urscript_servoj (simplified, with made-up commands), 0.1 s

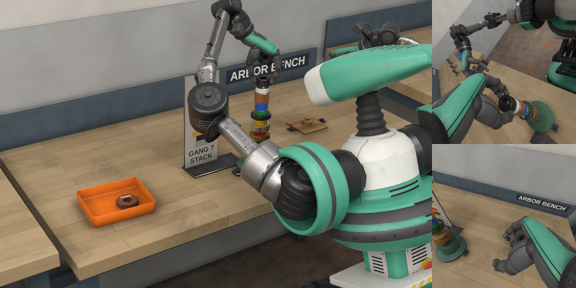R joints 142 82 -93 117 -77 66 -133, 540 -235 222, 0 49 -87, 100 1 0, 32, tips 15 14 124, 15 79 125, 7 43 74, -10 40 66, -22 39 60. L joints 130 16 -73 59 130 -101 -59, 549 -3 278, 1 -1 -100, 46 89 0, 31, tips 16 -23 124, 24 -68 125, 6 -68 125, -10 -42 56, -22 -42 51. Torso joints 75. Base. Camera -769 1017 957, 74 -49 -47, -54 -84 2
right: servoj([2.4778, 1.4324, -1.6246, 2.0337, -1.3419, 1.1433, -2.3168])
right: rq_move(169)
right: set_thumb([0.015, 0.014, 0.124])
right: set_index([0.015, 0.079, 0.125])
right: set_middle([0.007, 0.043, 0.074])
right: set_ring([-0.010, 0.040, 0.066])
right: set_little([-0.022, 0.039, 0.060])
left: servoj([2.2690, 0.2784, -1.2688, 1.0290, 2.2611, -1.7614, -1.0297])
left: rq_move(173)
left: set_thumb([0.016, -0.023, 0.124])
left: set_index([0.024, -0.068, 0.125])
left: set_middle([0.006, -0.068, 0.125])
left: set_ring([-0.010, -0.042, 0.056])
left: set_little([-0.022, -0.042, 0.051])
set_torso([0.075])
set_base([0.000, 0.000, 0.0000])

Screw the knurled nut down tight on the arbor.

right: servoj([2.4711, 1.4316, -1.6281, 2.0333, -1.3450, 1.1366, -2.3183])
right: set_middle([0.007, 0.044, 0.073])
right: set_ring([-0.010, 0.041, 0.066])
right: set_little([-0.021, 0.039, 0.060])
left: servoj([2.2606, 0.1945, -1.2538, 0.9036, 2.2605, -1.8872, -1.2074])
left: rq_move(209)
left: set_thumb([0.015, -0.024, 0.124])
left: set_ring([-0.010, -0.042, 0.057])
left: set_little([-0.021, -0.041, 0.051])
set_torso([0.077])
set_base([0.000, 0.000, -0.0003])
